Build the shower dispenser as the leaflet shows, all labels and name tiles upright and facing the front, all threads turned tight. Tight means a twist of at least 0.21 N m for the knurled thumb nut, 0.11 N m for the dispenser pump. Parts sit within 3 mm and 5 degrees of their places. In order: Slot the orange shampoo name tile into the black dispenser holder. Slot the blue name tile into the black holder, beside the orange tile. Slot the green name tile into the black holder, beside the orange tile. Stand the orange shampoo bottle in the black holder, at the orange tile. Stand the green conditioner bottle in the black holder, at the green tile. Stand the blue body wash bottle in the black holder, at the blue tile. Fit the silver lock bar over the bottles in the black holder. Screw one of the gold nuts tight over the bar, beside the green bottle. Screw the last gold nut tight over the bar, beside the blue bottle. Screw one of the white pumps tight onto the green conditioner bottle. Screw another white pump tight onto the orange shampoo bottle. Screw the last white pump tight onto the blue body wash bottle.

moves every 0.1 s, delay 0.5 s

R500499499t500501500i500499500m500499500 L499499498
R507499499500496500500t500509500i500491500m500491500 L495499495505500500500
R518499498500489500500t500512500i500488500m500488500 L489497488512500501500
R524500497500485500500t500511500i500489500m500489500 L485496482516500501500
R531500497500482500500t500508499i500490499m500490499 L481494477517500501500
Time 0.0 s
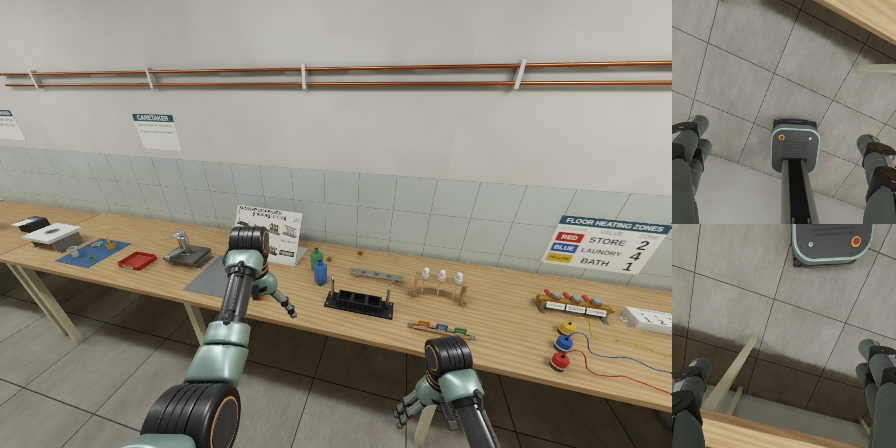C528 R557680333500600500401500489126t500425646i512574647m488574647e568639255 L453634369500600500599500511126t500575645i512426647m488426647e451603294 E493528

R540500497500476500500t500507500i500489500m500489500 L474493472515500502500
R547500497500472500500t500506500i500489500m500489500 L469493469513500503500
R550500497500470500500t500506500i500488500m500488500 L468493468512499503500
R550501497500470500500t500507500i500489500m500489500 L467493468511499502500
R548501497500471500500t500507500i500489500m500489500 L467493469509500501500
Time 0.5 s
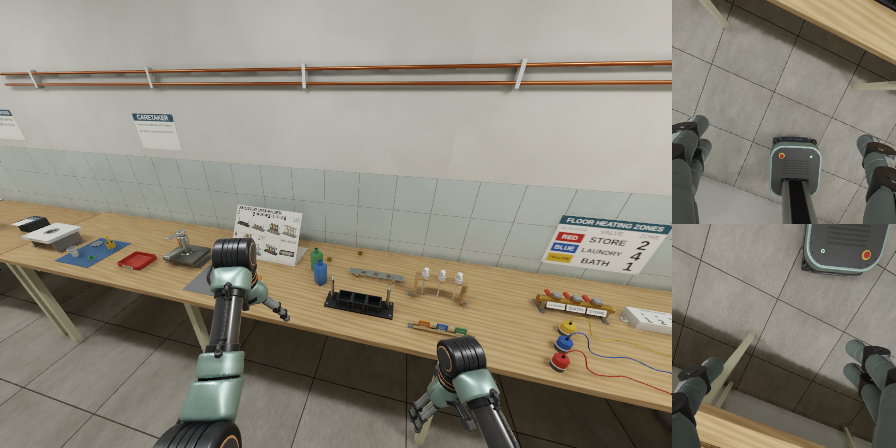C528 R570680332500600500407500464102t500439646i512558647m488558647e579637255 L445632362499597524599499511126t500575645i512426647m488426647e452617283 E493528

R547500497501471500500t500508500i500488500m500488500 L466492469507501500500
R542499498501474500500t500509500i500488500m500488500 L466493469504501498500
R531499498500480500500t500509500i500488500m500488500 L467493470501501497500
R515499498t500509500i500488500m500488500 L468493472497501496500
Rt500509500i500493500m500493500 L475494477495501496500
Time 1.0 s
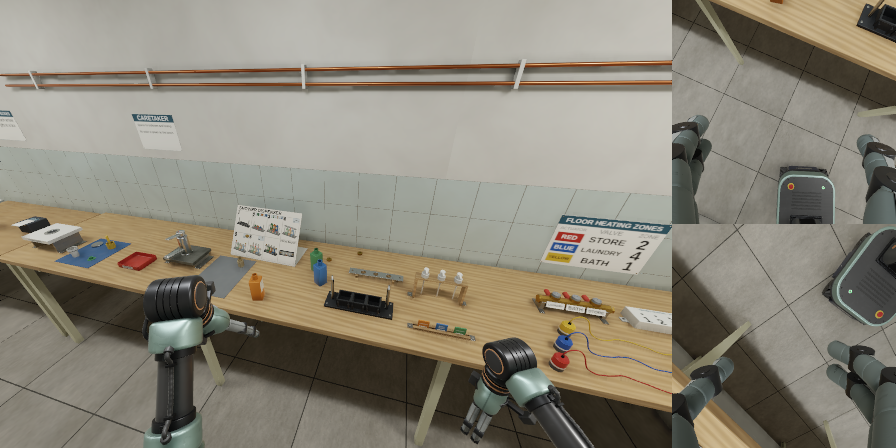C528 R594681331500600499436499423079t500448646i512543647m488543647e605625253 L429629347495590543599500512126t500575645i512426647m488426647e439631265 E493528

Rt500512500i500494500m500494500 L487497488
Rt500512500i500496500m500496500
Rt500512500
Rt500505499i500494499m500494499
Rt500503500i500499500m500499500
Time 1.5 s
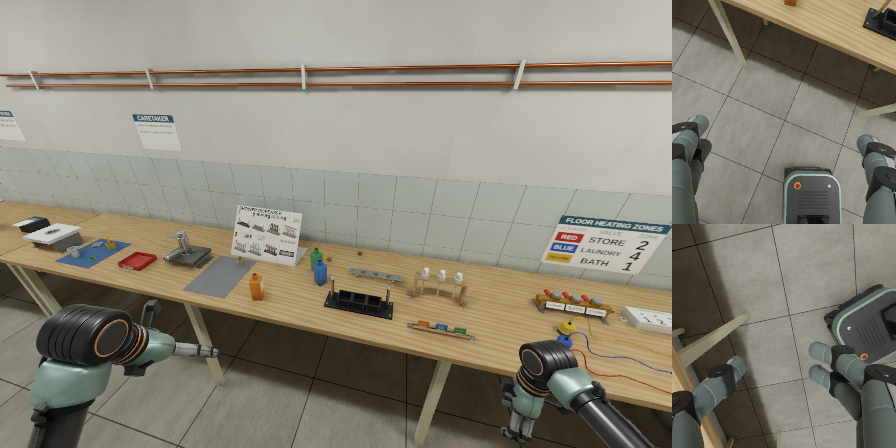C528 R608681331500600499460499408048t500462646i512527647m488527647e615617252 L413625333500591543599495510126t500575645i512426647m488426647e403627251 E493528

Rt500502500
R498497498 L497499497
R498497498t500502500 L498498497
hold
R500499499500499500500
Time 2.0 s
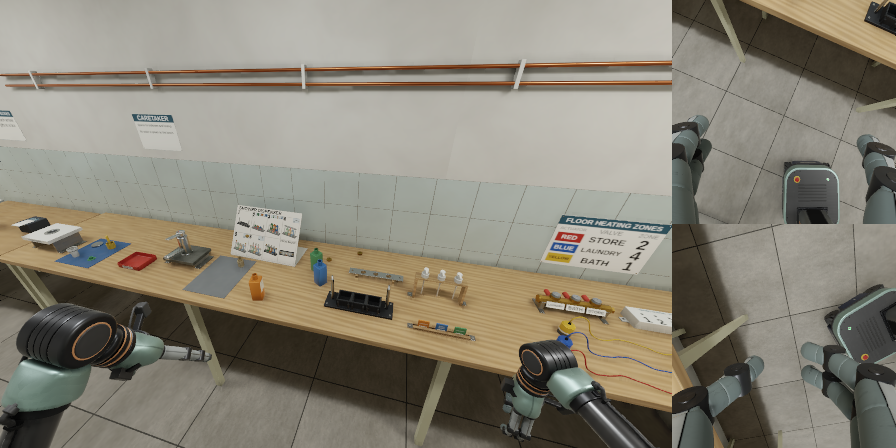C528 R608681331500600499460499408031t500474646i512522647m488522647e614617252 L413625332501591542599495510126t500575645i512426647m488426647e400626250 E493528

hold
hold
B504499501
B512498503
B522497505
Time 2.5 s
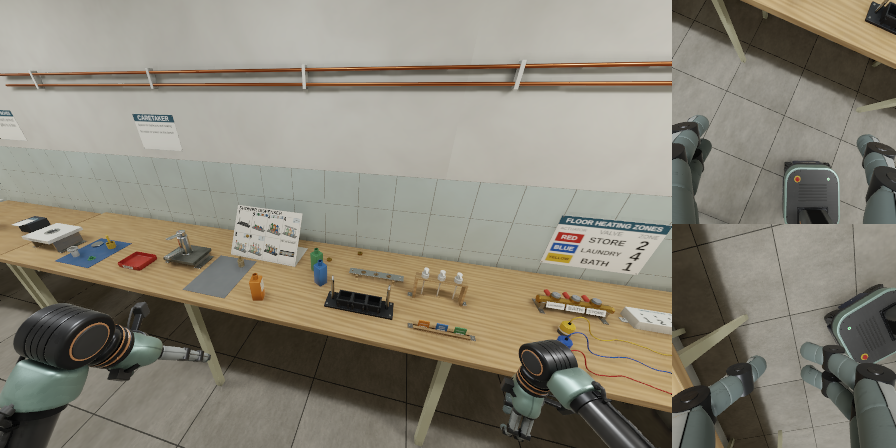C528 R608681331500600499460499408030t500476646i512522647m488523647e615617252 L413625332501591542599495510126t500575645i512426647m488426647e399626250 E493528

B532496507
B541495509
B547494510
L499501502 B553493512
B557493513
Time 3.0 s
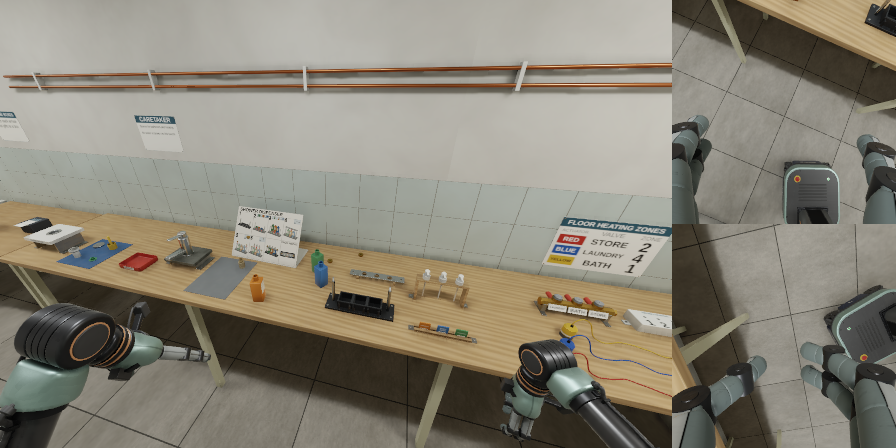C528 R608680332500600500461500408030t500476646i512523647m488523647e615617254 L412625333501590543599495510126t500575645i512426647m488426647e399626253 E493528

R500499498 B560493514
B561492514
B563492514
B561492513
B559493513
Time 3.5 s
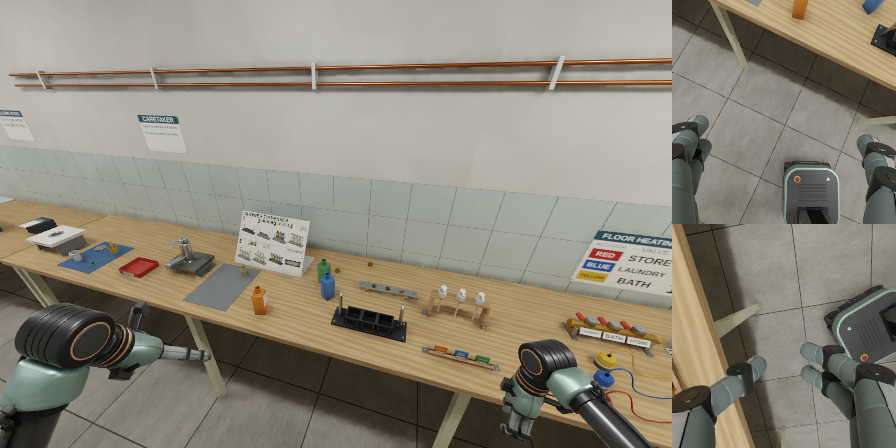C528 R607681331500600499460499408030t500476646i512523647m488523647e615617252 L412625332501591542599495510126t500575645i512426647m488426647e399626250 E493528

B556493513
B549494511
B543494510
B535496508
B526497506
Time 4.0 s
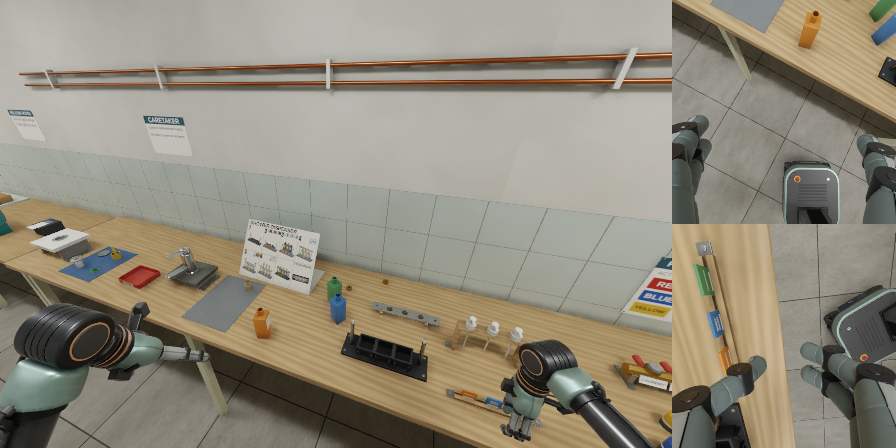C528 R607681330500600499460499408030t500476646i512523647m488523647e615617247 L412625332501591542599495510126t500575645i512426647m488426647e399625247 E493528

B516498504
B508498502
hold
hold
hold
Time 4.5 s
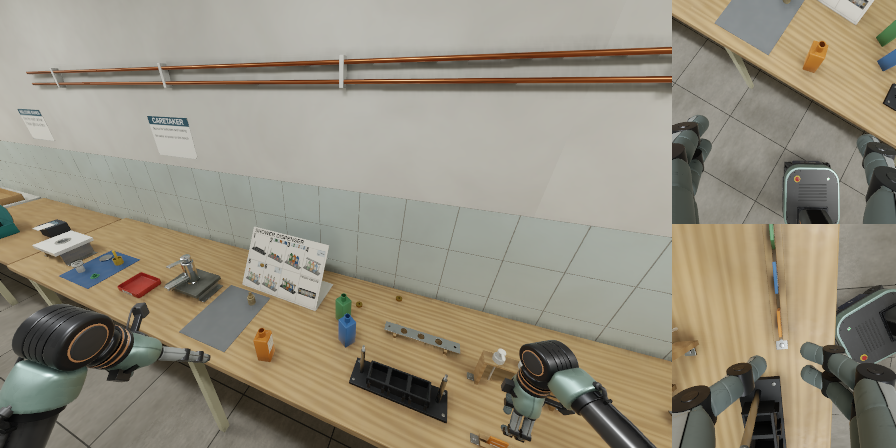C528 R608681330500600499460499408030t500476646i512523647m488523647e615616248 L413625331501591542599495510126t500575645i512426647m488426647e399625247 E493528

hold
hold
E494504
E473517
E442537
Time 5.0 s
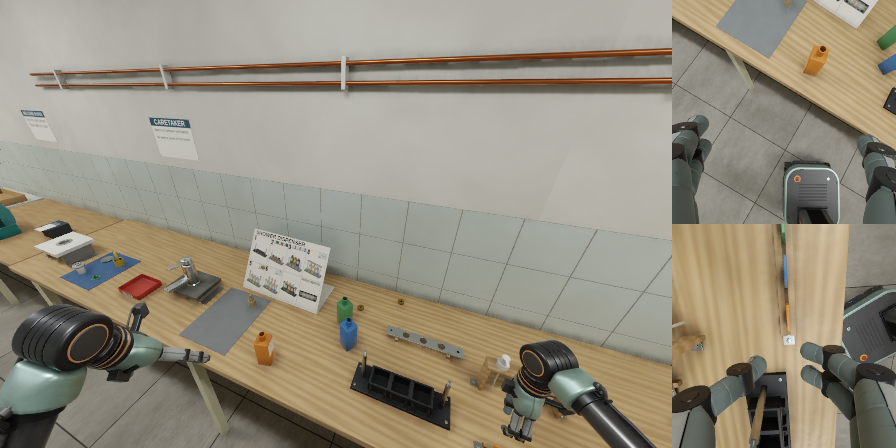C528 R608681331500600500460499408030t500476646i512523647m488523647e615617252 L412625332501591542599495510126t500575645i512426647m488426647e399626250 E493528

E414556
R500499498 E404562
E415556
E444537
hold
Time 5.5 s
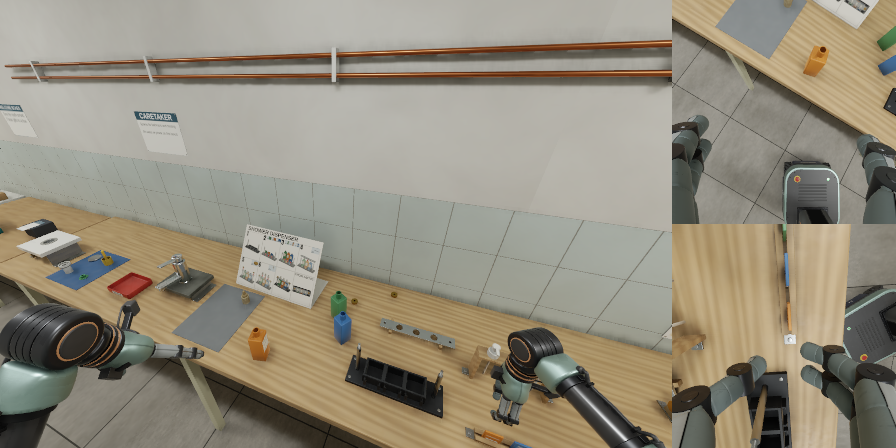C532 R597680341500600499470499405030t500476646i512523647m488523647e612615263 L403624323496591542598495520126t500575645i512426647m488426647e397624240 E488532

hold
hold
hold
hold
hold
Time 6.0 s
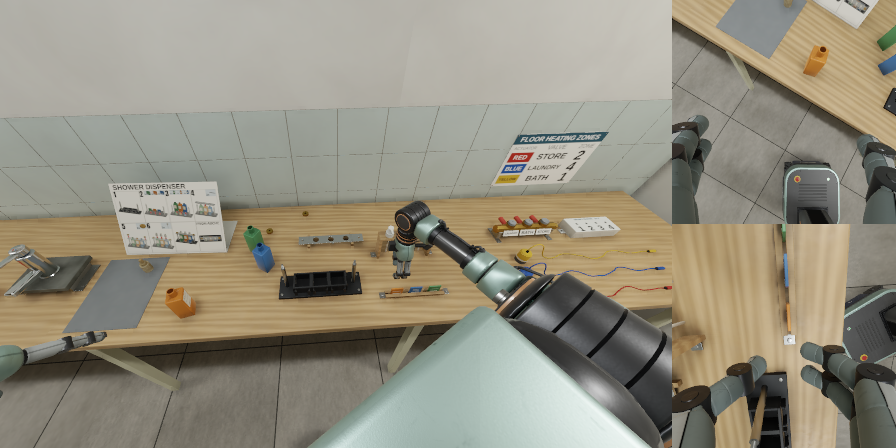C547 R547675372500600499509499400030t500476646i512523647m488523647e591610306 L374619281481591537583495556126t500575645i512426647m488426647e401619202 E465547

R506517497t500505500i500495500m500495500
R511535496500499500500
R512540494t500505500i500495500m500495500
R511535495501499500500t500507498i500495499m500495499
R506520497t500501500i500499500m500499500
hold
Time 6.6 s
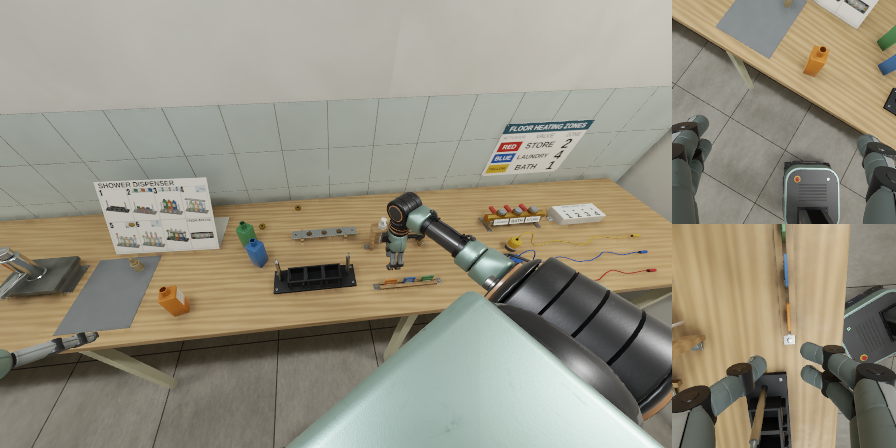C547 R548680372500600499510499400026t500478646i512521647m488521647e590611306 L374619280480591537582495556126t500575645i512426647m488426647e402619201 E465547

R500499499t500499501
hold
hold
hold
R501499500
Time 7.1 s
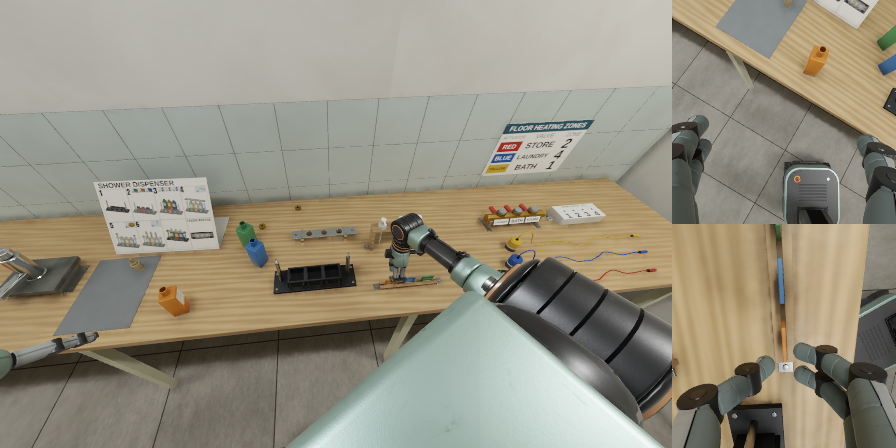C547 R551692371500600500511500401018t500482645i512517647m488517647e587616302 L374619280480591537582495556126t500575645i512426647m488426647e402619201 E465547

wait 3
R501510498500499500500
R501521498
R500524498
R500521498
R500513498
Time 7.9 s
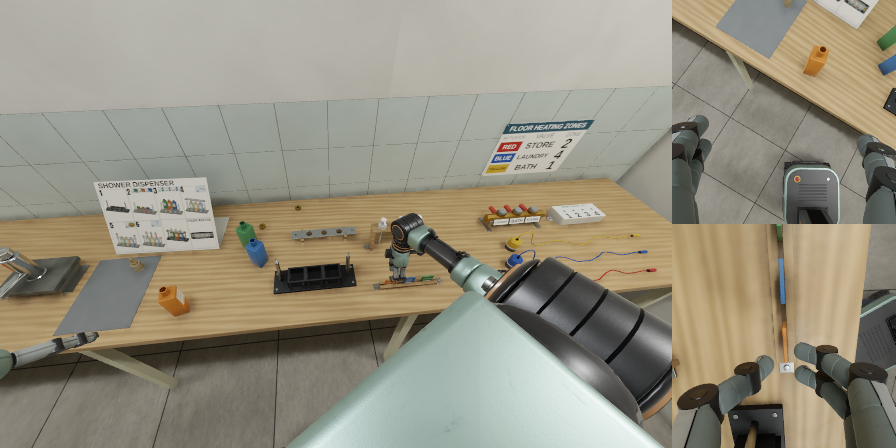C547 R551692371500600500511500401018t500482646i512517647m488517647e587615302 L374619280480591537582495556126t500575645i512426647m488426647e402619201 E465547

hold
hold
hold
Rt500506500i500495500m500495500
hold
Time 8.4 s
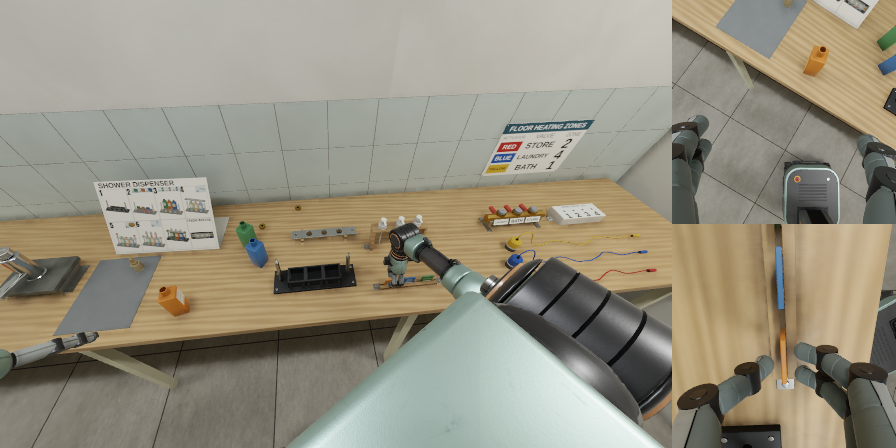C547 R551703370500600500512500401018t500482646i512517647m488517647e581620301 L374619280480591537582495556126t500575645i512426647m488426647e402619201 E465547

Rt500506500i500495500m500495500
Rt500506500i500494500m500494500
Rt500506500i500495500m500495500
Rt500506500i500494500m500494500
Rt500502499i500498499m500498499
Rt500507496i500494497m500494497
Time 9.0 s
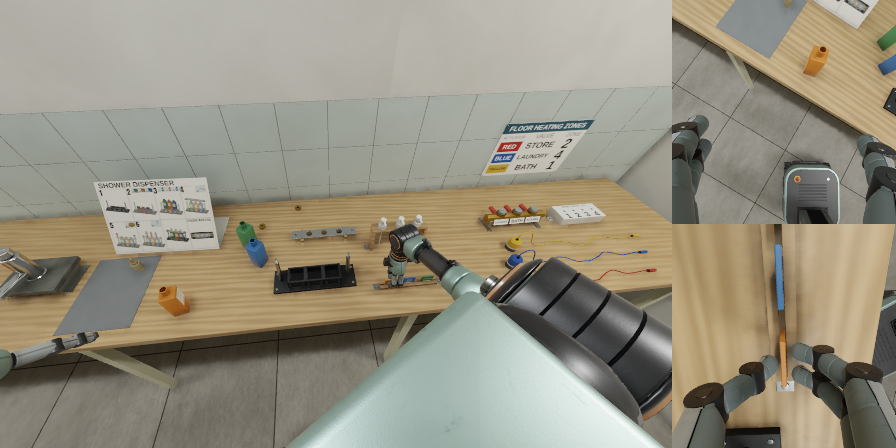C547 R551703370500600500512500401008t500488646i512513647m488513647e581620301 L374619280480591537582495556126t500575645i512426647m488426647e402619201 E465547

R500499499t500513493i500490495m500490495
R500495499t500517491i500487494m500487494
R497481499
R491469499
R478463499
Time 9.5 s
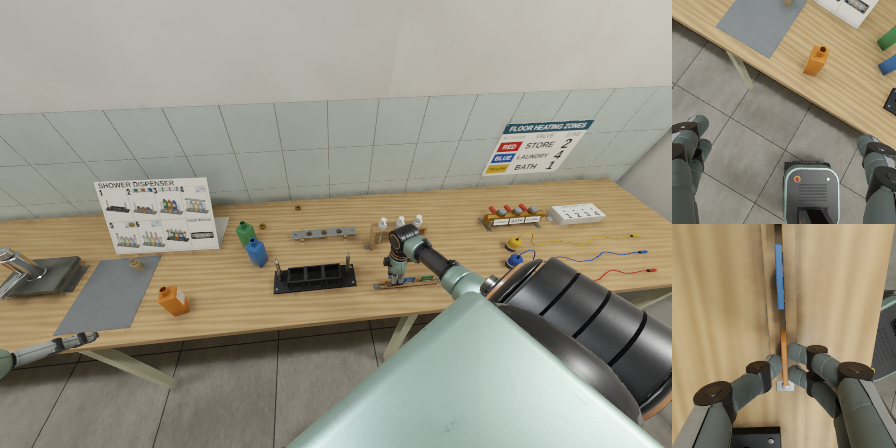C547 R551703370500600500512500401001t500491646i512509647m488509647e581620301 L374619280480591537582495556126t500575645i512426647m488426647e402619202 E465547

R466463499
R461464500
R460465500500501500500
R456470499
R453477499
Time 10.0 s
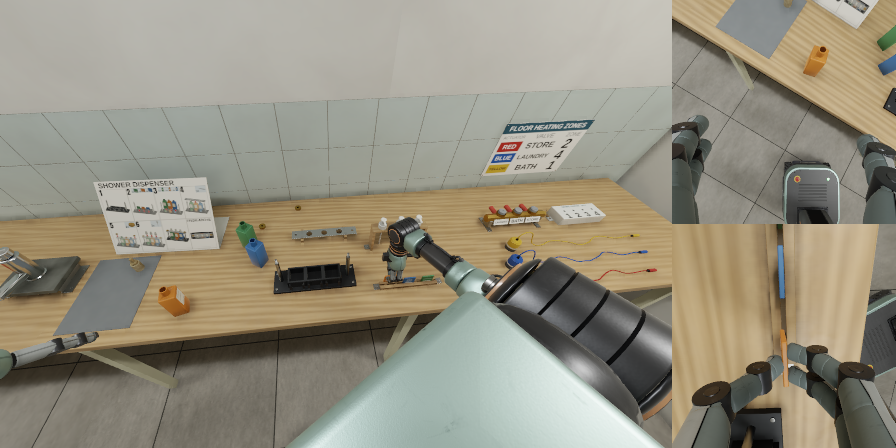C547 R544690370500600500512500401000t500492645i512509647m488509646e583618302 L374619280480591537582495556126t500575645i512426647m488426647e401619202 E465547

R449486499
R449496499500501500500
R449505499
R449511500
R451516500
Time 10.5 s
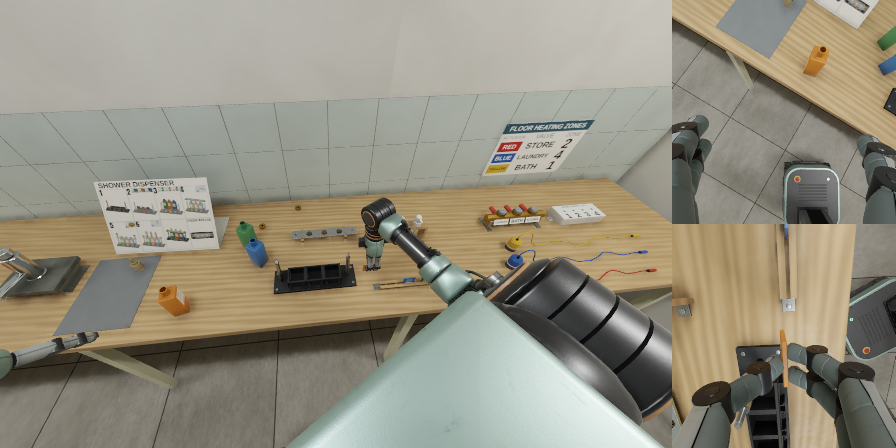C547 R520675371500600500511500401000t500492645i512509647m488509646e567623305 L374619280480591537582495556126t500575645i512426647m488426647e402619201 E465547

R454520499
R459520499501501500500
R467516499
R481509499
R494502499500500501500
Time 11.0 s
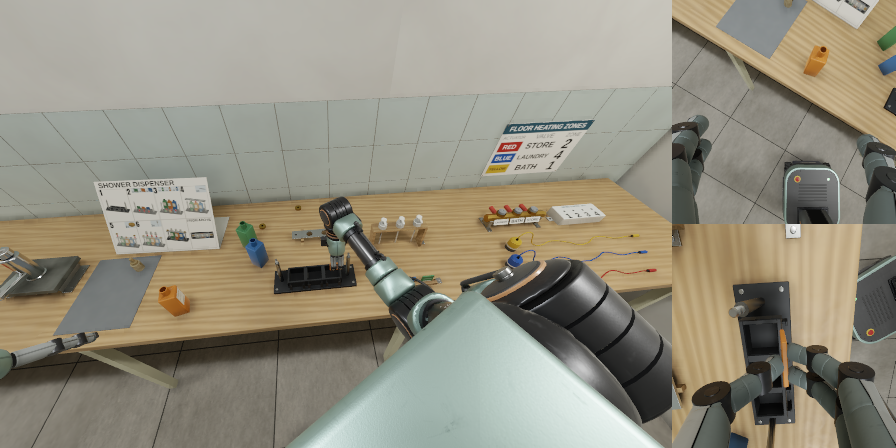C547 R495679371500600500510500400000t500492645i512509647m488509646e538626304 L374619280480591537582495556126t500575645i512426647m488426647e402619201 E465547

hold
hold
hold
hold
R502500500
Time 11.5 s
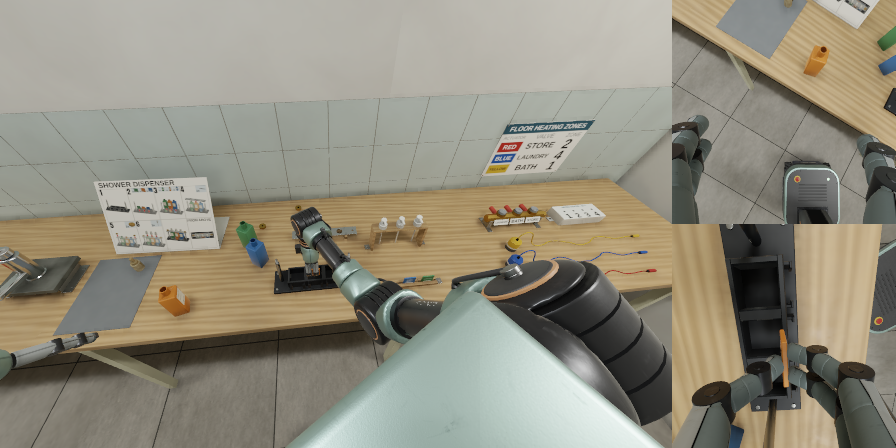C547 R481686371500600500509500400000t500492645i512509647m488509646e526623305 L374619280480591537582495556126t500575645i512426647m488426647e402619201 E465547

hold
hold
hold
R503507496497499500500
R504514493494498500500
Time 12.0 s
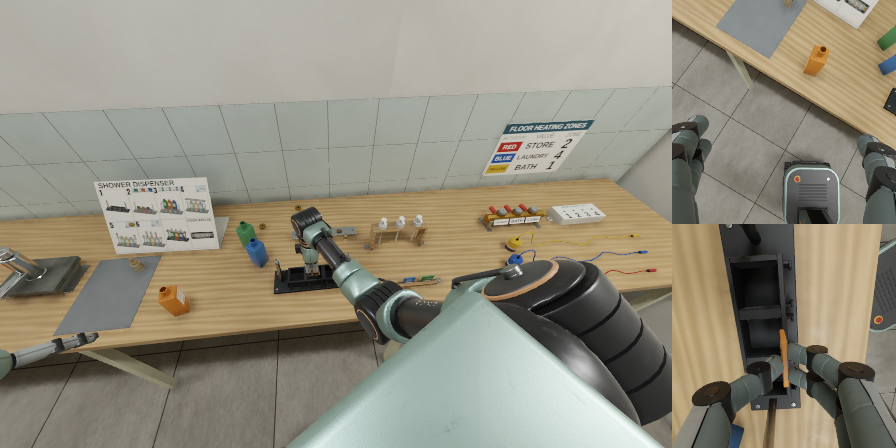C547 R481686371500600500509500400000t500492645i512509647m488509646e526623305 L374619280480591537582495556126t500575645i512426647m488426647e402619201 E465547

R503514495495498500500
R501511498 L501499499
R501510499
R501510499
R501511499
R501512499
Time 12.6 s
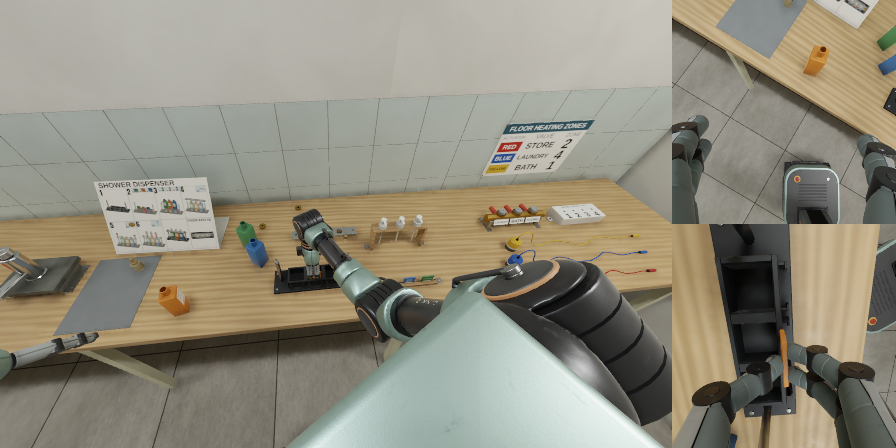C547 R482691369500600494511494401000t500492645i512509647m488509646e525622307 L374619280480591537582495556126t500575645i512426647m488426647e402619201 E465547

R501511499
R501509499
R501504499501500500500
R501501499
hold
